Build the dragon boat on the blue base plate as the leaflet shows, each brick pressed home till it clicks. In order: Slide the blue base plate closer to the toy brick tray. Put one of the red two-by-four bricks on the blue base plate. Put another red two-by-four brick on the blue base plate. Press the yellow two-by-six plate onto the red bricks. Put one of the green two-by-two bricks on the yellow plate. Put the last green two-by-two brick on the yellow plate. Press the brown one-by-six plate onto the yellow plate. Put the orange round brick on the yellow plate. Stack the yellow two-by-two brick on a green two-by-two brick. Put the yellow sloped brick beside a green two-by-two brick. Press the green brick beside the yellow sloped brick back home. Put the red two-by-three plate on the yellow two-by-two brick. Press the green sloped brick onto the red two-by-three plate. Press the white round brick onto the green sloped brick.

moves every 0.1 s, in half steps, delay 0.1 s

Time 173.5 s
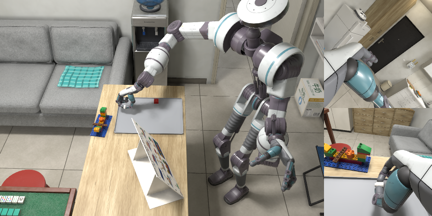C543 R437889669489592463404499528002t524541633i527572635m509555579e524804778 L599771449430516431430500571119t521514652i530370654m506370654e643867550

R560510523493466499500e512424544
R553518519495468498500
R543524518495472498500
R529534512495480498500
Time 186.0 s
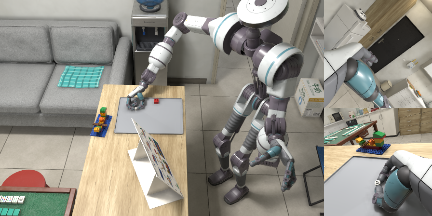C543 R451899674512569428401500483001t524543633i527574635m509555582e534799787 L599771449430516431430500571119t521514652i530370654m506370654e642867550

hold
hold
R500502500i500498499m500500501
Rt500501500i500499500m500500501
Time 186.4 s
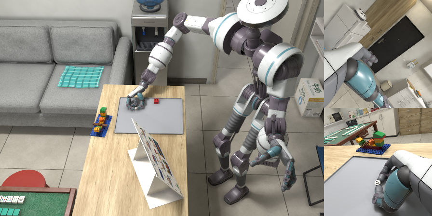C543 R451899674512569429401500483001t524543633i527574635m509555583e534799787 L599771449430516431430500571119t521514652i530370654m506370654e642867550

Rt500499500i500501500m500500499
Rm500500499
Rt500498500i500501500
Ri500501500
Rt500496500i500503500
Rt499492501i499507500m500500503
Rt499491501m500500504
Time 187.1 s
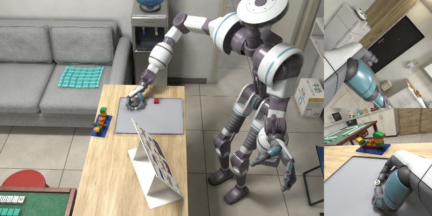C543 R451899674512569429401500483008t525538633i526578635m509555583e534799787 L599771449430516431430500571119t521514652i530370654m506370654e642867550

Rt499492501m500500505
Rm500500506
Rt499497500m500500507
Rm499501508
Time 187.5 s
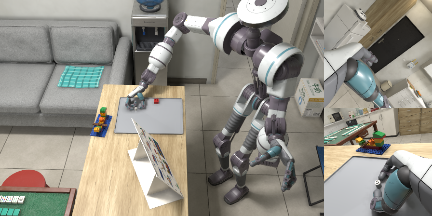C543 R451899674512569429401500483016t524531633i526582635m509554591e534799787 L599771449430516431430500571119t521514652i530370654m506370654e642867550

Rt499499500m499501508
Rt499500500
R500502500502498499500t500501500m500500501
R499500498507496501500m500499498
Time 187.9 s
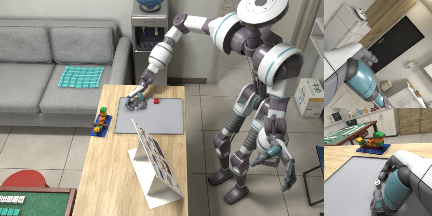C543 R452899674513569429402500483017t524531633i526582635m508555598e533798787 L599771449430516431430500571119t521514652i530370654m506370654e642867550

R500498496513494502500t500499500m500500495
R499498494518492504500t500502499i500497499m500499496
R497496495519492506500t500504499i501495498m501499496
R498494496520492503500i501497498m501499496
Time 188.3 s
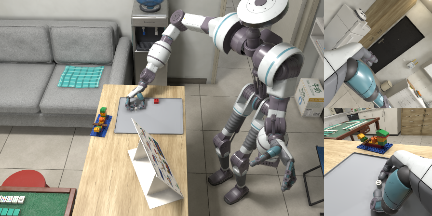C543 R451899673514578438403499478013t524533632i526580634m508554593e527792786 L599771449430516431430500571119t521514652i530370654m506370654e642867550

R501494497521492505500t500501501i500503501m500501500
R499494498523490506500
R501496497522490504500
R501496497518492504500m500500501
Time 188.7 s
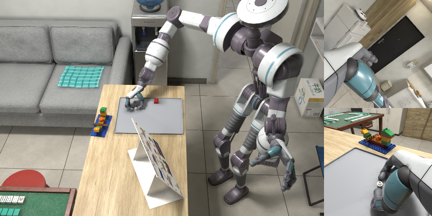C543 R451899673514587452404500471013t524535633i526582635m508555593e521784783 L599771449430516431430500571119t521514652i530370654m506370654e642867550

R502498499511494503500
R502500499
hold
hold
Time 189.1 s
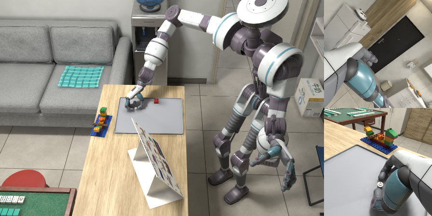C543 R451898673514589457405500469013t524535633i526582635m508554593e520783783 L599771449430516431430500571119t521514652i530370654m506370654e642867550

hold
R502500499
R503500501t500502500i500498500
Rt500505500i500495500
Ri500495500
Ri501495500
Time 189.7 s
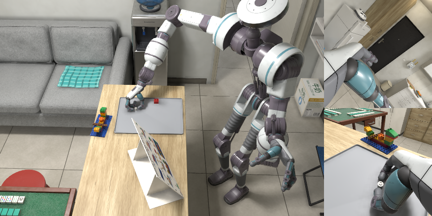C543 R452898673514589457405500469010t524536633i526580635m508554593e520783783 L599771449430516431430500571119t521514652i530370654m506370654e642867550

Ri501495500
Ri501495500
Rt499502500i500495500
Rt499504500i500495500
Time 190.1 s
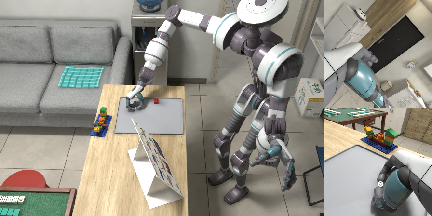C543 R452898673514589457405500469004t524540633i527574636m508554593e520783783 L599771449430516431430500571119t521514652i530370654m506370654e642867550

Rt500501499i500499499m500500499
Rt501504497i501496497m500500497
Rt501507496i501493495m500499496
Rm500500496
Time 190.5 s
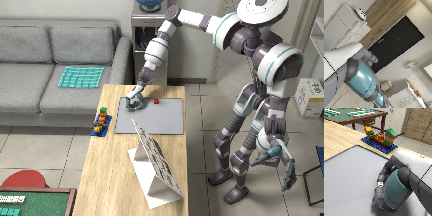C543 R452898673514589457405500469002t524541633i527572635m508555591e520783783 L599771449430516431430500571119t521514652i530370654m506370654e642867550

Rt501508498i501492497m500500496
Rm500500496
Rm500500496
Rt501507497m500500496
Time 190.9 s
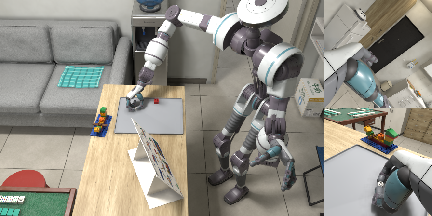C543 R452898673514589457405500469001t524541633i527572636m509554586e520783783 L599771449430516431430500571119t521514652i530370654m506370654e642867550

hold
R500498500m500500496
R500486500
R497472499
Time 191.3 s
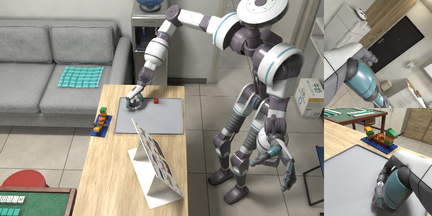C543 R452898673514589457405500469001t524541633i527572636m509554582e520783783 L599771449430516431430500571119t521514652i530370654m506370654e642867550

R485456492m500501498
R469446485500496500500
R453448480500492500500
R442456477500490500500
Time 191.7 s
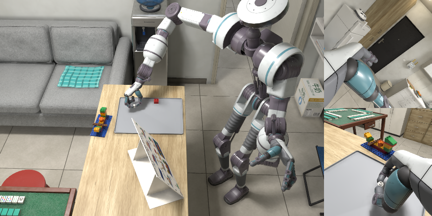C543 R447888671515589457406500467002t524541633i527572636m509555579e518778782 L599771449430516431430500571119t521514652i530370654m506370654e642867550

R430462472502490499500
R420462466500488500500
R413464460500486500500
R410468460500486500500
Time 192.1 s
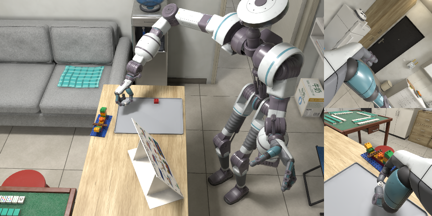C543 R431879665519589459409500459002t524541633i527572636m509555579e510781774 L599771449430516431430500571119t521514652i530370654m506370654e642867550

R411470461500486500500
R411472461500488500500
R417476463501490502500
R426484467501492502500
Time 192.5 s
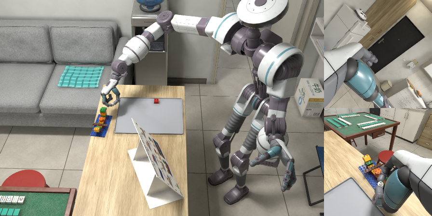C543 R412873656524589461413501450002t524541633i527572636m509555579e501789761 L599771449430516431430500571119t521514652i530370654m506370654e642867550

R445496477501494502500
R470510487
R488514495
R496508500
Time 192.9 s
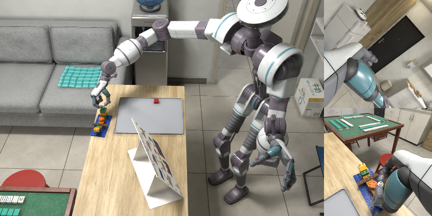C543 R402873652525589462416501446002t524541633i527572636m509555579e497793753 L599771449430516431430500571119t521514652i530370654m506370654e642867550

hold
hold
hold
R504506498497500504500
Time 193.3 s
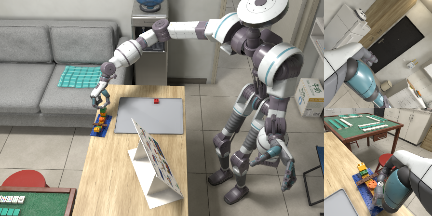C543 R402873652524589462415500447002t524541633i527572636m509555579e497793753 L599771449430516431430500571119t521514652i530370654m506370654e642867550

R505510497494500506500
R505510497494500506500
R503506496
R501504497499500503500
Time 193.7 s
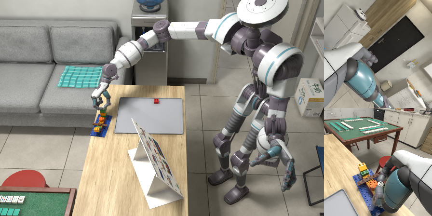C543 R402875651521589459415496447002t524541633i527572636m509555579e498795754 L599771449430516431430500571119t521514652i530370654m506370654e642867550

hold
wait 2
R501502502i502492495
hold
R500504500
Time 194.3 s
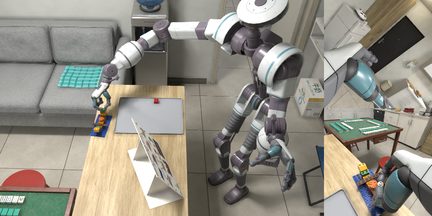C543 R402875651521589459416495447002t524541633i527572636m509555579e499795754 L599771449430516431430500571119t521514652i530370654m506370654e642867550

R500504500
R500504500
R500504500
hold
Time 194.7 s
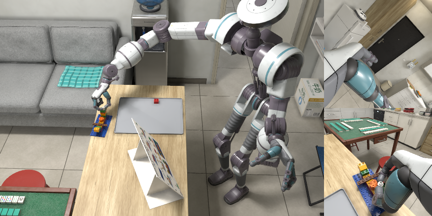C543 R402876651520589459415495447002t524541632i528572635m509555579e499795754 L599771449430516431430500571119t521514652i530370654m506370654e642867550

hold
R500504500
R500506500
hold
R500508500
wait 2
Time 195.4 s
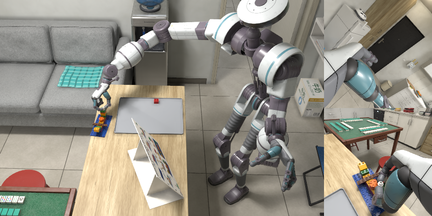C543 R402877651520589459415495447002t524541632i528572635m509555579e499796754 L599771449430516431430500571119t521514652i530370654m506370654e642867550

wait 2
R499506498
R499508498
hold
R500508500
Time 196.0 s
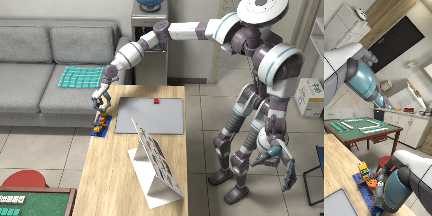C543 R402877651520589459415495447002t524541632i528572635m509555579e499796753 L599771449430516431430500571119t521514652i530370654m506370654e642867550

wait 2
R500504500
R500502500t501505499i500494498
Rt500502499i500498499
Rt500499500i501500500
Ri500501500
Rt500499500i500501500
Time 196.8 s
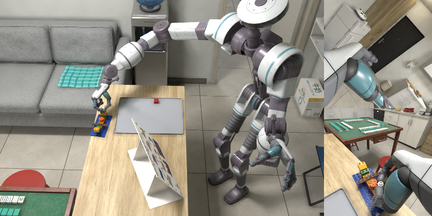C543 R402877651520589459415495447004t524540632i528573635m509555579e499796754 L599771449430516431430500571119t521514652i530370654m506370654e642867550

Rt500499500i500501500
Rt500497500i500503499
Rt500492502i499509500m500499504
Rt500493501m500498508
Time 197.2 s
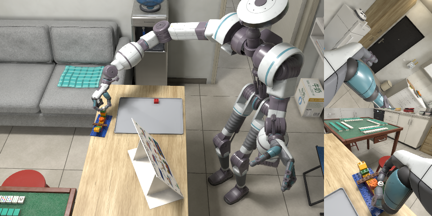C543 R402877651521589459416495447009t524536633i527577634m509555580e499796754 L599771449430516431430500571119t521514652i530370654m506370654e642867550

Rt500497500m500498509
Rt500501499i499502500m500500508
Rt500502500i499500500m500501506
Rm500501504
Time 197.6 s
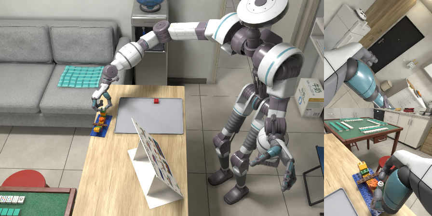C543 R402877651521589459416495447014t524534633i526582635m509554590e499796754 L599771449430516431430500571119t521514652i530370654m506370654e642867550

hold
hold
R500480500m500500501
R503458501
R513440516
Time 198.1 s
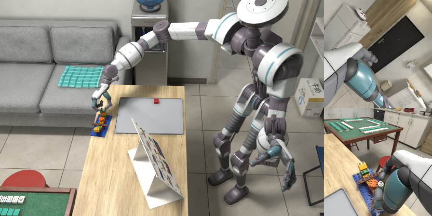C543 R402874651520589459416495447013t524534633i526582635m509554593e499794755 L599771449430516431430500571119t521514652i530370654m506370654e642867550

R528440535
R544452556
R558472571499500498500
R563488575e547450570
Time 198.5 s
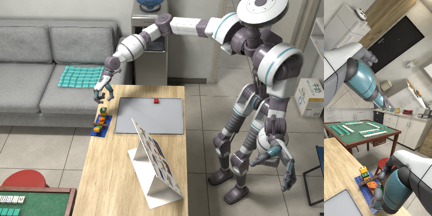C543 R408864657520589459415495447013t524535633i526582635m509554593e503787764 L599771449430516431430500571119t521514652i530370654m506370654e642867550

R558496571
R546500557
R533504541
R516500521
